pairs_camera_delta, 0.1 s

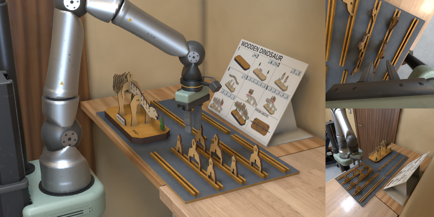R 90 55 1617, 4 94 35, -63 29 -72, 34. Base. Camera 750, -3 -94 -34

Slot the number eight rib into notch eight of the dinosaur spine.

position x=+4 y=+13 z=-13 rotation rx=+0.1 ry=+2.2 rz=+0.9 | base forward=+0 left=+0 turn_left=+0.0
